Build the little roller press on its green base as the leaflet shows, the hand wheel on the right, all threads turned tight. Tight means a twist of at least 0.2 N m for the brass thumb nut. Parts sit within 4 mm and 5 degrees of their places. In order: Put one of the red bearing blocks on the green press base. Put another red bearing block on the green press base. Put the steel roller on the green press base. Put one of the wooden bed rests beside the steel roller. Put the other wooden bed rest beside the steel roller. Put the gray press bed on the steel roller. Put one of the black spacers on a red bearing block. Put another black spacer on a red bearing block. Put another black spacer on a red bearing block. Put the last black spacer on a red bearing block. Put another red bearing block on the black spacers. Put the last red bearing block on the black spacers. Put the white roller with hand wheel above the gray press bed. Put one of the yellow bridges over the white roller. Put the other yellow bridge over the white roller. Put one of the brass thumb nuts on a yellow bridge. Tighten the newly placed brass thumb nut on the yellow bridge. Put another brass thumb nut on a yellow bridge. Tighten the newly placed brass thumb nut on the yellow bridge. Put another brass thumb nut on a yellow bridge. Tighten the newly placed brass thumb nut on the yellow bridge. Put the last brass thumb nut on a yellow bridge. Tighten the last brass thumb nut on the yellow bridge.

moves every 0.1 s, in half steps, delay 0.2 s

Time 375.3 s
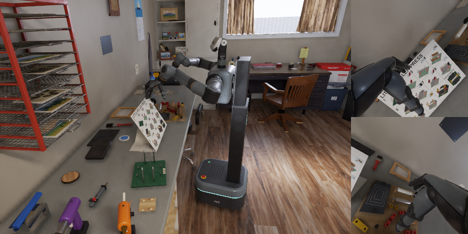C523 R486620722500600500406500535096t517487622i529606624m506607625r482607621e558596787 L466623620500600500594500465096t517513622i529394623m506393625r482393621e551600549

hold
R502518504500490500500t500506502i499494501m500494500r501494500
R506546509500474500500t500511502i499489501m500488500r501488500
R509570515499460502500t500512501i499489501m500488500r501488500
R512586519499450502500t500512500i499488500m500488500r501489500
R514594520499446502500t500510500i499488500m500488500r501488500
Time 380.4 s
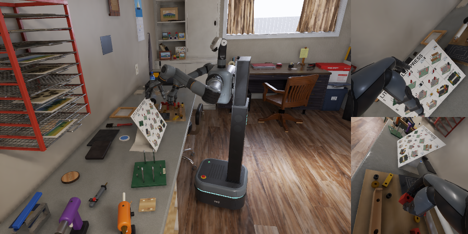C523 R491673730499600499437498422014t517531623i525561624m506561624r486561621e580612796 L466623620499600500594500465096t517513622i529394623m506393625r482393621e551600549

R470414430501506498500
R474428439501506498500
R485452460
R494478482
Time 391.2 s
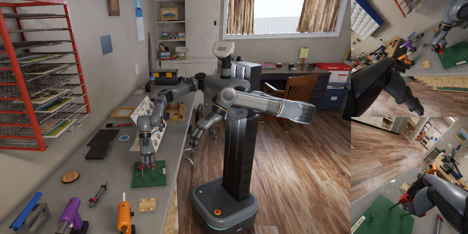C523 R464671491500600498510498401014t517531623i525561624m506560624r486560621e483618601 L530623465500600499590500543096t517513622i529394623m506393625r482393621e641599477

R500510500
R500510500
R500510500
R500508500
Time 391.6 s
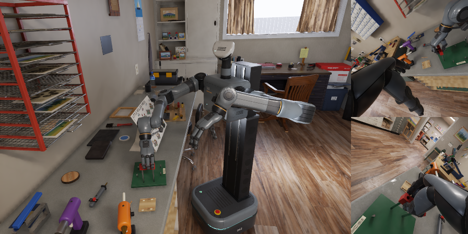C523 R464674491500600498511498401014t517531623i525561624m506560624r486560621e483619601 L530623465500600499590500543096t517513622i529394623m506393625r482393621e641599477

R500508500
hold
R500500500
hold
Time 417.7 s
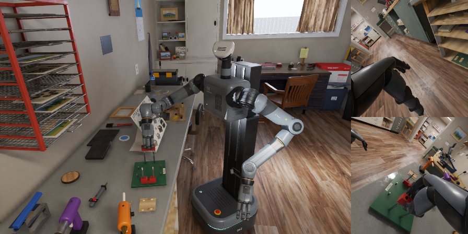C523 R461669533499600498507498400014t517530623i525561625m506560624r486560621e485641640 L583733469500600500533500594096t517513622i529394623m506393625r482393621e662642528

R499502502500496500500
R499502502500496500500
R497502501500496500500
Rt502530488
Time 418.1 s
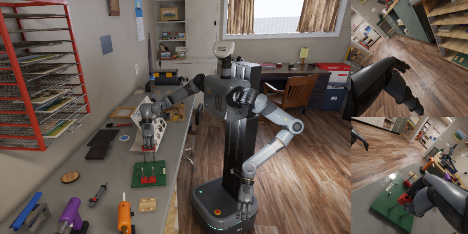C523 R461669533499600498510498401014t518531623i525561625m506560624r486560621e484641640 L583733469500600500533500594096t517513622i529394623m506393625r482393621e662642528

R498500499500498500500
R498500499500500500500
R500500500500504500500
hold
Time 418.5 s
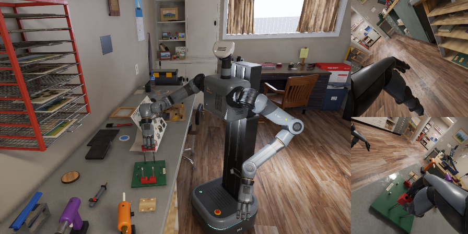C523 R460669533499600498510498401014t517530623i525561625m506560624r486560621e484641640 L583733469500600500533500594096t517513622i529394623m506393625r482393621e662642528

hold
R500492500
R500488500
R498490499
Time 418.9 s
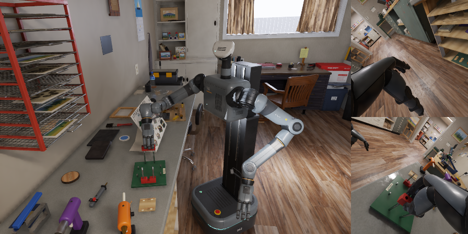C523 R461669533499600498509498400014t517530623i525561625m506560625r486560621e484641640 L583733469500600500533500594096t517513622i529394623m506393625r482393621e662642528

hold
R500498500
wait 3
R502498501
hold
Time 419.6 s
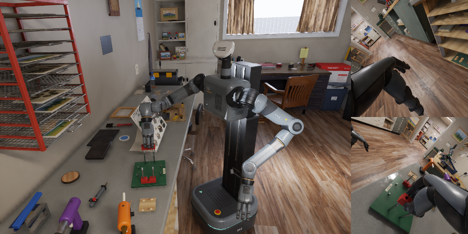C523 R461668533499600498509498400014t517530623i525561625m506560625r486560621e484640640 L583733469500600500533500594096t517513622i529394623m506393625r482393621e662642528

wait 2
R500500500
R500500500499498502500
R500502500498496503500
R500506500
R500508500
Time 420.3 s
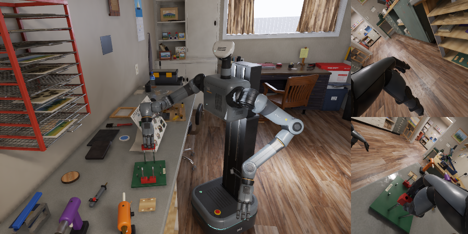C523 R461668533498600497511497401014t517530623i525561625m506560625r486560621e484640640 L583733469500600500533500594096t517513622i529394623m506393625r482393621e662642528

R500506500
R500504500
R500504500
R500506500
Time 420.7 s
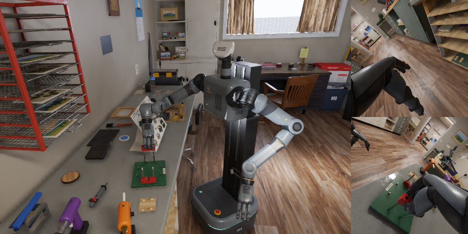C523 R461669533498600497511497401014t517530623i525561625m506560625r486560621e484641640 L583733469500600500533500594096t517513622i529394623m506393625r482393621e662642528

R500510500
R500500500
hold
hold
hold
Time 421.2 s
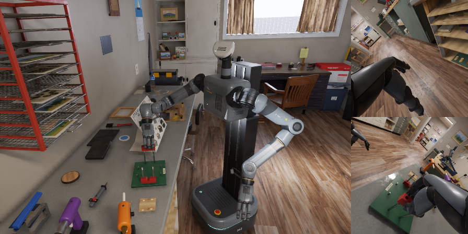C523 R461669533498600497511497401014t517530623i525561625m506560625r486560621e484641640 L583733469500600500533500594096t517513622i529394623m506393625r482393621e662642528

hold
Rm500488494
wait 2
R500500500501500498500
R503500499501496498500
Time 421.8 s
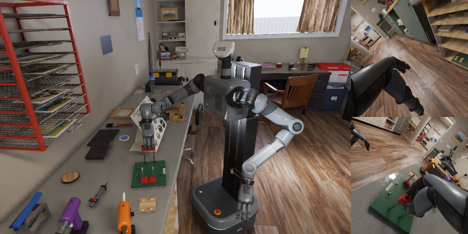C523 R461669533498600497511497401014t517530623i525561625m506560624r486560621e484641640 L583733469500600500533500594096t517513622i529394623m506393625r482393621e662642528

R503502499498494499500
R504502500498498499500
R502500504500504500500
R500502504500508500500
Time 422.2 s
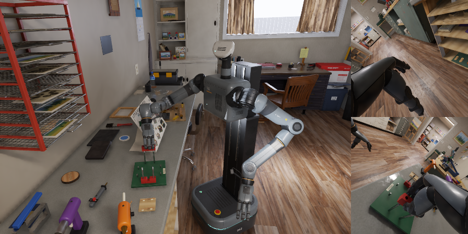C523 R461669533499600497513497401014t517530623i525561625m506560624r486560621e484641640 L583733469500600500533500594096t517513622i529394623m506393625r482393621e662642528

R498502503500512500500
R497502501500510500500
R497502498500508500500
hold
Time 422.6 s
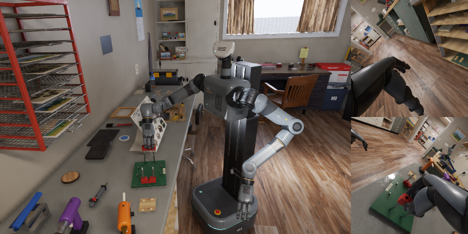C523 R461669533499600497506497400014t517530623i525561625m506560624r486560621e485642641 L583733469500600500533500594096t517513622i529394623m506393625r482393621e662642528

R499502497500500500500
R502500497500494500500
R504502498500490500500
R503502499500490500500
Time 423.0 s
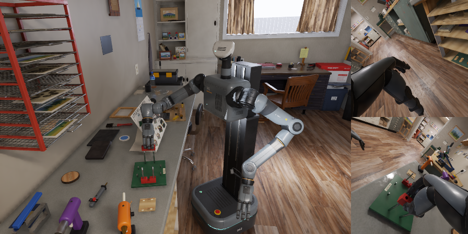C523 R461669533499600497506497400014t517530623i525561625m506560624r486560621e485642640 L583733469500600500533500594096t517513622i529394623m506393625r482393621e662642528

R502500504500490500500
R500500504
R496502502500496500500
R495502501500500500500
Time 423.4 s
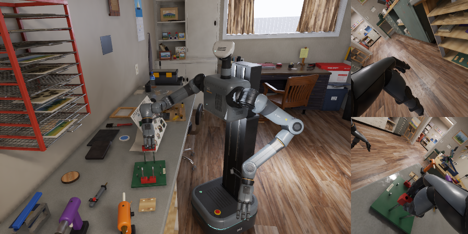C523 R461669533499600497513497401014t517530623i525561625m506560624r486560621e485641640 L583733469500600500533500594096t517513622i529394623m506393625r482393621e662642528

R496500500500506500500
R497500498500508500500
R500500496500508500500
R504502498500508500500
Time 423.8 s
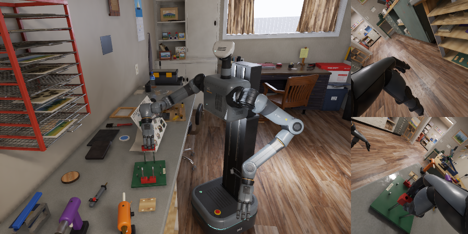C523 R460669533499600497509497400014t517530623i525561625m506560624r486560621e485641640 L583733469500600500533500594096t517513622i529394623m506393625r482393621e662642528

R504502500500506500500
hold
R501502503500498500500
R501502503500496500500
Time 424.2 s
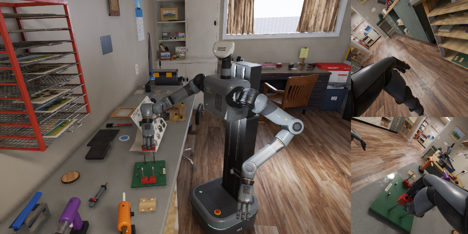C523 R461669533498600497506497400014t517530623i525561625m506560624r486560621e485642640 L583733469500600500533500594096t517513622i529394623m506393625r482393621e662642528

R499502502500494500500
R497500501500494500500
R497500501500494500500
R498502499
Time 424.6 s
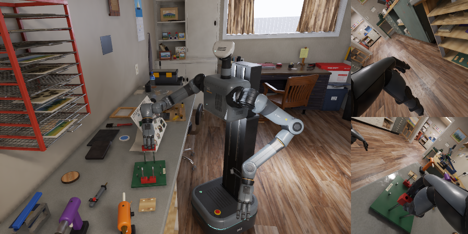C523 R461669533499600497510497401014t517530623i525561625m506560624r486560621e485641640 L583733469500600500533500594096t517513622i529394623m506393625r482393621e662642528

R498502499500498500500
R498500499500502500500
R500500500500504500500
R500500500500504500500
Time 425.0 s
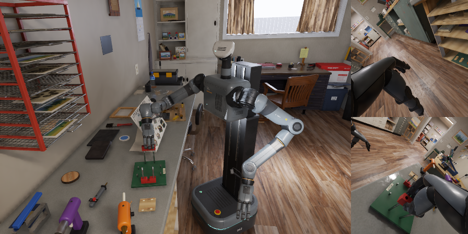C523 R461669533499600497510497401014t517530623i525561625m506560624r486560621e485641640 L583733469500600500533500594096t517513622i529394623m506393625r482393621e662642528

hold
hold
R500492500
R502488501
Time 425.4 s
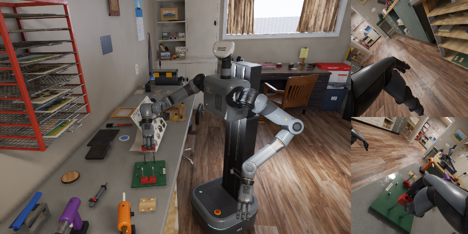C523 R461669533499600497509497400014t517530623i525561625m506560624r486560621e485641640 L583733469500600500533500594096t517513622i529394623m506393625r482393621e662642528

R500488500
hold
hold
hold
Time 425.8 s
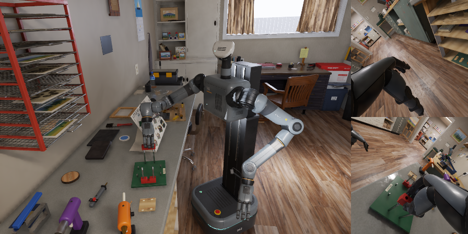C523 R461668533499600497509497400014t517530623i525561625m506560624r486560621e484641640 L583733469500600500533500594096t517513622i529394623m506393625r482393621e662642528

R501500498500498500500
R499500497502496501500
R498502496501496503500
R498506499
R500508500
